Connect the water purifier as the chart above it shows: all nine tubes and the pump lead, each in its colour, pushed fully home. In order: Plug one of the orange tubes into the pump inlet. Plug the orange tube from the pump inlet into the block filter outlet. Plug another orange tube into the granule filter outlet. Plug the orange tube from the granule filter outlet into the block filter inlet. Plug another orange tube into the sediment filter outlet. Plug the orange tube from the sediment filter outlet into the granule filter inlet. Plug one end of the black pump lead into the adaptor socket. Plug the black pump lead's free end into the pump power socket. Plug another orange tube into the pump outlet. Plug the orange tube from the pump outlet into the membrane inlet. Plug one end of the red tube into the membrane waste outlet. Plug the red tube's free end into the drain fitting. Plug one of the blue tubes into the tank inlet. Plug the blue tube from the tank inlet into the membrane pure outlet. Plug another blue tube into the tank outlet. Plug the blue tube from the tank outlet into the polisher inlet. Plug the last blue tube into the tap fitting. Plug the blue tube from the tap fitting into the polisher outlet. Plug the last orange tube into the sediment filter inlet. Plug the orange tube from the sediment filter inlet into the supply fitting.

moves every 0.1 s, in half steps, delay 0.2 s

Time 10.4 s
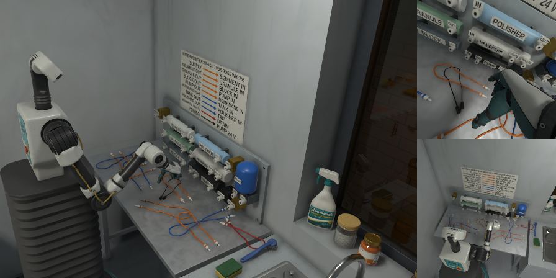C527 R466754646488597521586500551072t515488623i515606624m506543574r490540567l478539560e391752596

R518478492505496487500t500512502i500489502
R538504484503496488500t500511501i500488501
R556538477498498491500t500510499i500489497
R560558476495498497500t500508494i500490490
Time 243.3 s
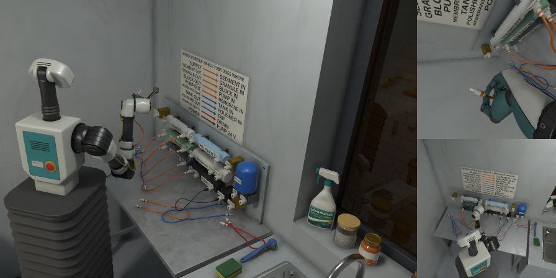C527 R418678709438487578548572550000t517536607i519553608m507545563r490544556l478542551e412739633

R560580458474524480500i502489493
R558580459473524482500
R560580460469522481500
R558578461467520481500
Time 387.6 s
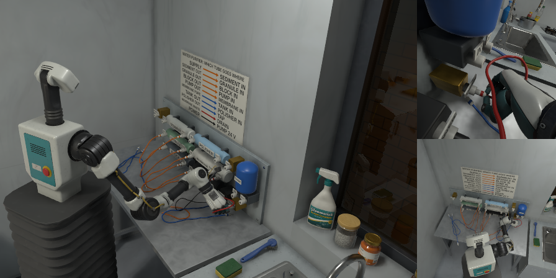C527 R534779615533592523556500417000t516536606i519553609m507546562r489543556l478542551e446744569

R500492502
R503492505
hold
R503492505
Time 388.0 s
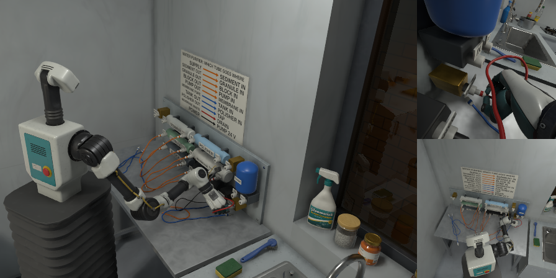C527 R534779615533592522556500417000t516536606i519553609m507546562r489543556l478542551e447744569

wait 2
Rt503510494i502490493m500499501r500500501
Rt502504497i501498496m500499505r500500503l501498502
Rt502497500i499506499m499499507r500498507l501498505
Rt501495501i499509499m499498508r500498508l501498507
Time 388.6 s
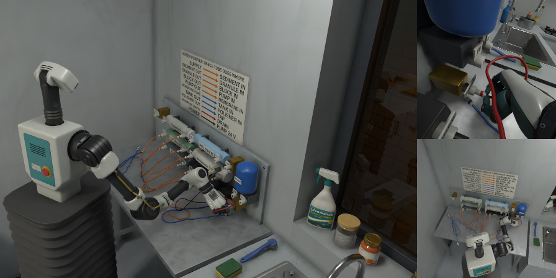C527 R534779615533592523556500417000t516536606i519555608m507544565r490543558l478540552e447744569

Rt502495501i499508500m500499507l500499506
Rt501496500m500500505r500499503
Ri499501500
Rr500500501
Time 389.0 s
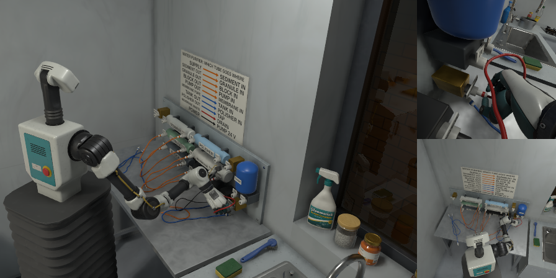C527 R535778616534591523556500417008t518530606i518563608m506543574r490540565l478539559e447744570

R493490496i500499500
R485474495
R475456493
R467446493t499501500
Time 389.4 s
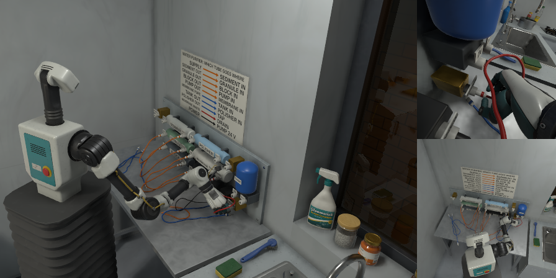C527 R534776615534591523556500417008t518530606i518563608m506543574r490541566l478539559e447744568

R459444491l501501501
R457444493
R455444492
R453448492
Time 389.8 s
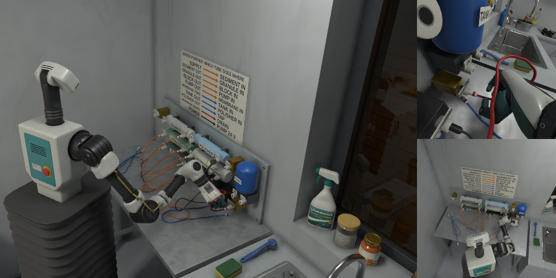C527 R526765614534591523556500417008t517531606i518563608m506543574r490541566l479539560e446745564

R451452489
R450454487
R448458487l500500499
R459470489
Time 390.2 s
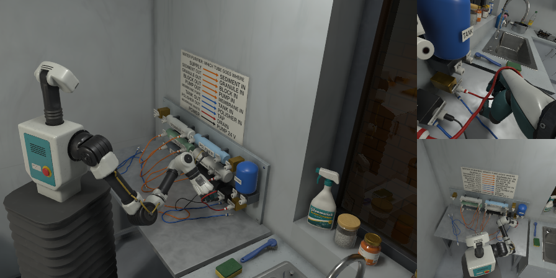C527 R514754611534591523556500417007t517531606i518563608m506543574r490541566l479540560e444746561

R479484493
R494494499
hold
R500496502500500498500
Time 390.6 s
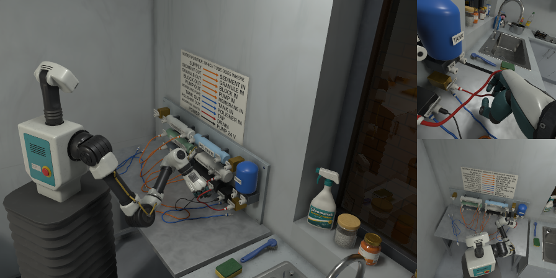C527 R510752609534591523556500417007t517531606i518563608m506543574r490541566l479540559e443747560

hold
hold
R487494514497490497500
R476490527493482494500
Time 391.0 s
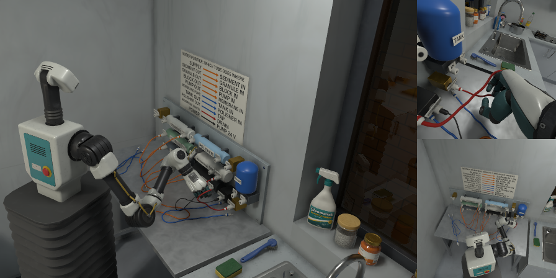C527 R511752610534591523556500417007t517531606i518563608m506543574r490541566l479540559e443747560

R463486539492474492500
R453482547490470490500
R447480548492474492500
R444478543493482494500
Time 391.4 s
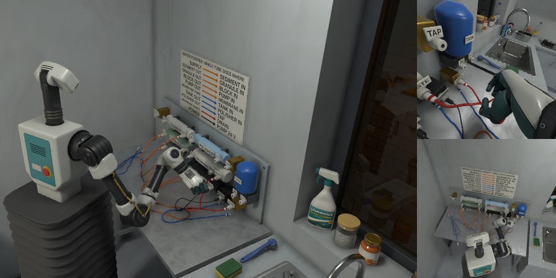C527 R504749617535591523570492429007t517531606i518563608m506543574r490541566l479540559e432751568

R448478534
R456480525
R468486516
R479490510
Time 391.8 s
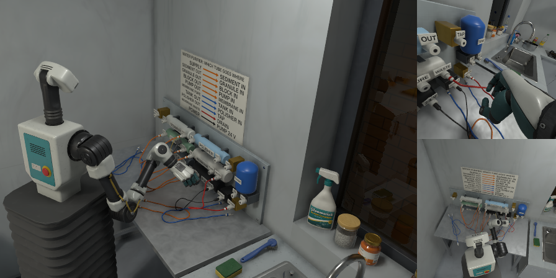C527 R493745625535591523575488435007t517531606i518563608m506543574r490541566l479540559e419754579

R489494506
hold
R496498499500498500500
hold
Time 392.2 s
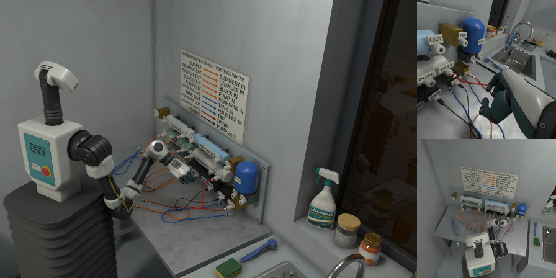C527 R491744626535591523575488435007t517531606i518563608m506543574r490541566l479540559e416754582

R498496500
R498494502t500494500i499506500
R497486505502490500500t500493501i499507500
R495482511502480500500
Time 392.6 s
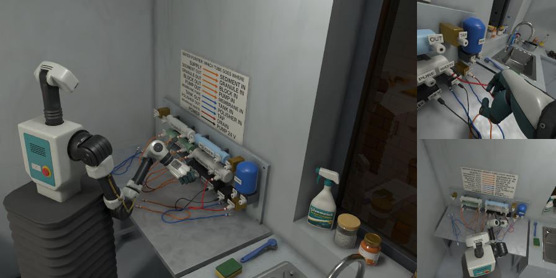C527 R491744626535591524576488436012t517528606i517566608m506543574r490541566l479540559e416754582

R496490520495468505500t500498500
R494506527488458510500
R496518530485454511500
R496526530483454511500
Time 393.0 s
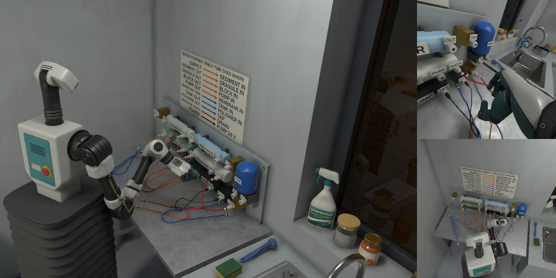C527 R490743630525593527588489455017t517524607i517570608m506543574r490541566l479540559e418754581

R496528530483456511500
R494528527483460511500
R495522521486468507500
R497514514491476504500
